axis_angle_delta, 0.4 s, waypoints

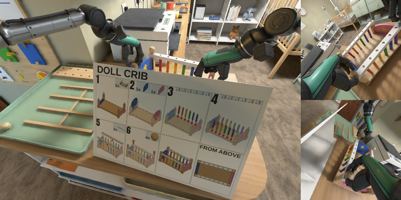R 558 -86 156, -2 0 -100, 36 93 0, 21, tips 14 28 124, 24 63 125, 6 64 125, -11 43 56, -22 42 51. L 646 193 159, 2 0 -100, -83 56 -2, 22, tips 23 -27 124, 24 -67 126, 5 -62 124, -10 -42 56, -22 -42 51. Base. Head 11 34. Camera 171 18 455, 68 16 -71, 19 -98 -4

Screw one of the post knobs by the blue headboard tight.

right position: 0.0 -0.1 0.0; gripper: 0.6; thumb: 0.1 1.3 -0.3; index: -0.2 -0.6 -0.2; middle: 0.0 -0.7 -0.3; ring: 0.0 0.0 0.0; little: 0.1 0.0 0.0
left position: -0.2 -0.1 0.0; rotation: -0.01 0.00 1.00 16.4; gripper: 3.4; thumb: -0.6 0.5 0.0; index: 0.0 -0.5 0.0; middle: 0.1 -0.9 0.1; ring: 0.0 0.2 0.6; little: 0.1 0.2 0.5
base: 0.0 0.0 0.0
